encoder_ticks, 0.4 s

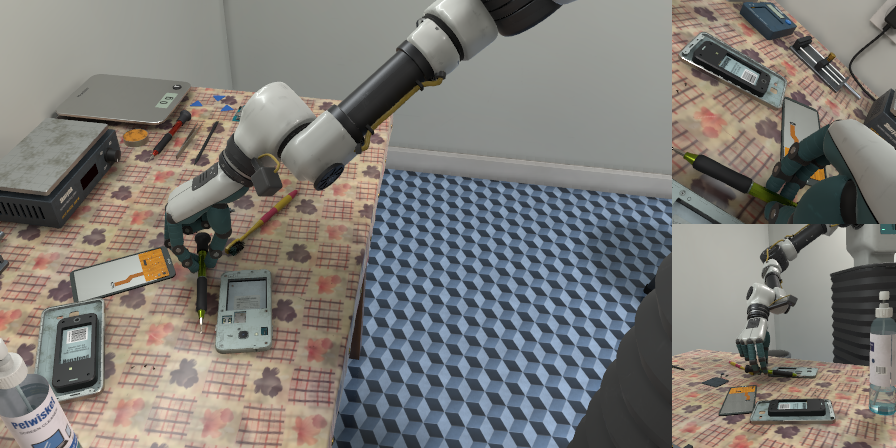R joints -28 57 83 33 -20 45, 322 -598 33, 9 6 -99, 89 -46 5, 5, tips 15 37 124, 24 57 125, 7 57 125, -10 38 58, -21 40 53. Torso joints 401. Camera 508 -36 577, -45 -62 -65, -82 58 1
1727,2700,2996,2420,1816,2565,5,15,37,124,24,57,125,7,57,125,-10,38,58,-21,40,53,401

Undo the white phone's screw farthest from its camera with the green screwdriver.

1612,2789,3072,2065,1750,2876,0,18,64,112,21,44,120,5,42,117,-10,37,58,-21,41,53,401
